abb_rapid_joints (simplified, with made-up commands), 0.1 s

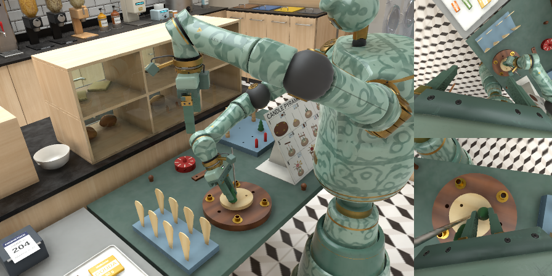R joints 73 -7 -90 43 -113 102 33, 436 62 82, -44 17 -88, 30 95 3, 24. L joints 135 38 -113 78 162 -123 79, 507 267 480, 0 0 -100, 0 -100 0, 110. Torso joints 369. Base. Camera 374 1057 853, 12 -87 -48, -99 -9 -7
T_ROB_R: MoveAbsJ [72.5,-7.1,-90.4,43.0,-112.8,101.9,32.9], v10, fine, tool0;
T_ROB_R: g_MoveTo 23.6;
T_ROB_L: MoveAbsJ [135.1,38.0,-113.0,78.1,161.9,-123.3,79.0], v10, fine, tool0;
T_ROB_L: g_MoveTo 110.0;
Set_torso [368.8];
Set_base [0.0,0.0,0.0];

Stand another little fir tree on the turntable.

T_ROB_R: MoveAbsJ [72.0,-7.6,-90.5,42.0,-112.8,101.3,32.5], v50, fine, tool0;
T_ROB_R: g_MoveTo 14.1;
Set_base [0.1,0.1,0.0];
